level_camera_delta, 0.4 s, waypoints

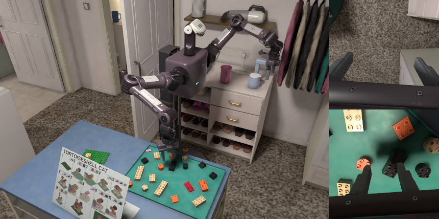R -10 1121 1142, 0 100 0, 97 0 25, 46. L 691 898 1687, 0 100 0, 57 0 82, 110. Base. Camera 2036, -2 57 82, 100 3 0

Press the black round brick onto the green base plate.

R592514485500520500500 L500500500 B500500500
